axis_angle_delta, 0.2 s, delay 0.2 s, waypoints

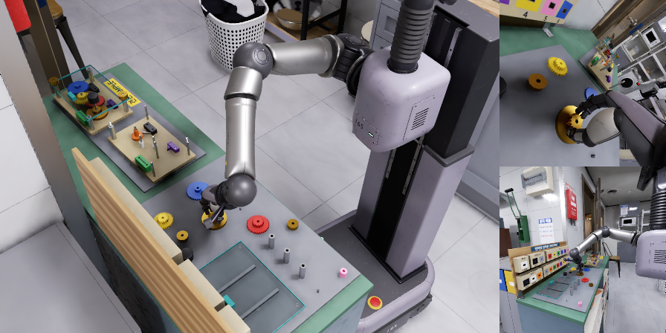R 519 -66 31, 0 0 -100, 9 -100 0, 25, tips 13 21 105, 20 58 105, 6 58 105, -8 34 55. Base. Camera 845 648 1054, -35 -58 -74, -85 52 0

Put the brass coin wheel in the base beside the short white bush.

position: 0.0 0.0 -0.3; rotation: -0.79 0.32 0.52 0.5; gripper: 1.6; thumb: 0.0 0.3 0.0; index: 0.0 -0.6 0.0; middle: 0.0 -0.5 0.0; ring: 0.0 0.0 -0.1
base: 0.0 0.0 0.0
